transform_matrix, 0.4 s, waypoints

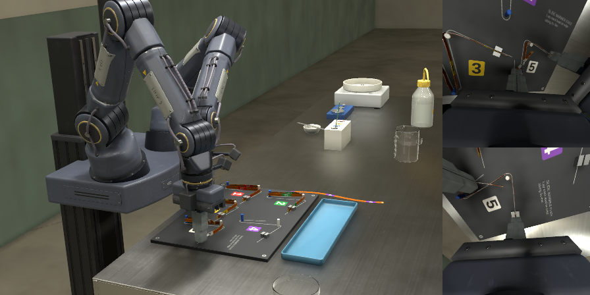R 422 -377 871, 0 0 -100, 97 -23 0, 0. L 371 -283 875, 10 -33 -94, 15 -93 35, 0. Base. Camera 1001 -1479 1454, -41 86 -29, 91 41 -4
right matrix: 0.230 0.973 0.003 0.422 0.973 -0.230 -0.004 -0.377 -0.003 0.004 -1.000 0.871; gripper: 0.000
left matrix: 0.983 0.153 0.101 0.371 0.178 -0.925 -0.334 -0.283 0.043 0.347 -0.937 0.875; gripper: 0.000
base: 0.000 0.000 0.000

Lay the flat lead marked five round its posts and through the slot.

right matrix: 0.231 0.973 0.004 0.422 0.973 -0.231 -0.004 -0.377 -0.003 0.004 -1.000 0.871
left matrix: 0.850 0.474 0.230 0.368 0.523 -0.810 -0.264 -0.279 0.061 0.345 -0.937 0.875
